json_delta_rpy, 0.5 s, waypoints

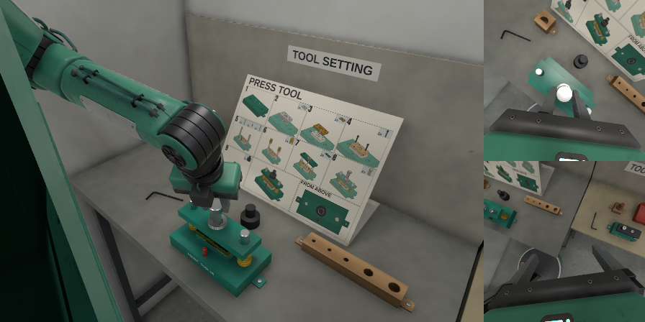R 453 -154 300, 29 31 -91, 73 -69 0, 110. L 366 309 146, 27 25 -93, 70 -72 2, 31. Base. Camera 150 -91 555, 47 68 -56, 82 -57 0

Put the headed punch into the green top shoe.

{"right": {"position": {"x": -0.1, "y": -0.1, "z": 0.0}}, "left": {"position": {"x": -0.6, "y": 1.5, "z": -28.2}, "rotation": {"roll": 0.5, "pitch": 0.2, "yaw": 0.0}, "grip": 0.14}, "base": {"forward": 0.0, "left": 0.1, "turn_left": 0.0}}
